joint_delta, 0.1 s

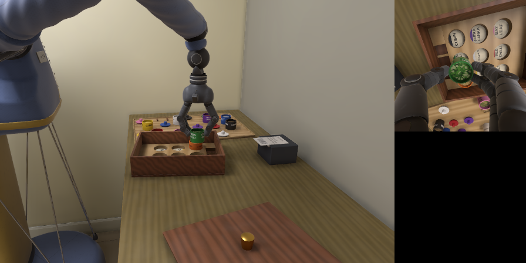R joints 117 50 -124 115 -71 10 0, 688 -334 122, 0 0 -100, -88 48 0, 45, tips 0 -34 176, 15 33 178, -15 33 178. Torso joints 671. Base. Camera 386 -1275 475, 29 90 -34, 95 -30 1

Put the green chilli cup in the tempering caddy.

R493500499500504494500486t500513497i500490498m500490498 B500500500
